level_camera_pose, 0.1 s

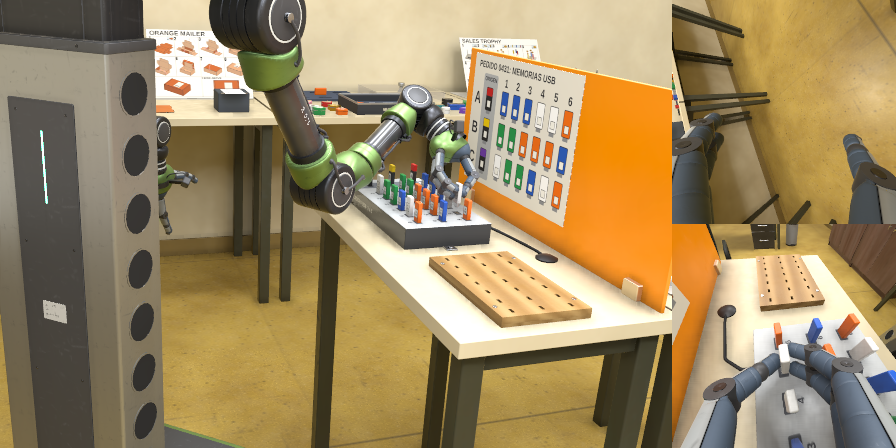R 276 411 1507, 10 62 -78, -98 -9 -20, 5, tips 0 -11 145, 12 11 146, -12 11 146. L -372 563 1813, 27 69 67, -26 72 -64, 126, tips 0 75 145, 12 -74 147, -12 -74 147. Base. Camera 1263, 2 31 95, 100 -5 0
R569603627510562422402491480005t500500500i500500500m500500500 L407641703527569567474572436126t500500500i500500500m500500500 B500500500

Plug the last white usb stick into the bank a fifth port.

R569603626511563423403491480000t500508497i500495498m500494498
